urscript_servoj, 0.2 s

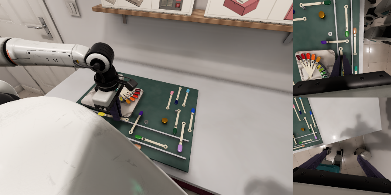R joints 117 42 -79 117 -58 105 -99, 326 -152 301, 0 0 -100, 0 -100 0, 128. L joints 80 94 -87 140 -95 85 -15, 271 351 71, 1 0 -100, -88 -48 -1, 8. Torso joints 391. Base. Camera 128 55 501, 50 48 -72, 69 -73 0
servoj([2.0397, 0.7270, -1.3762, 2.0354, -1.0113, 1.8401, -1.7197]) # right
rq_move(0) # right
servoj([1.3918, 1.6455, -1.5105, 2.4402, -1.6567, 1.4799, -0.2702]) # left
rq_move(239) # left
set_torso([0.391])
set_base([0.000, 0.000, 0.0000])

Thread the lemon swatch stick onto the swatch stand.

servoj([1.4363, 1.6543, -1.4280, 2.3635, -1.5577, 1.5656, -0.0266]) # left
rq_move(255) # left
set_base([0.000, 0.000, -0.0001])
